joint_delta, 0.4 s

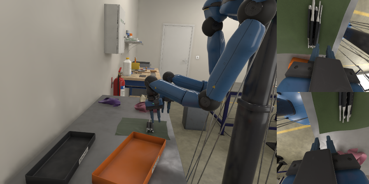R joints -4 -20 124 0 -104 -85, 305 -203 77, 0 -1 -100, 100 -2 0, 26. L joints -38 11 90 7 -110 -51, 372 -47 73, -20 0 -98, -98 2 20, 26. Torso joints 800. Base. Camera 442 892 469, 4 -97 -24, -100 -6 5

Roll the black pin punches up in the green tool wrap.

R413506435503560588500 L453385608446571532500 B500500500
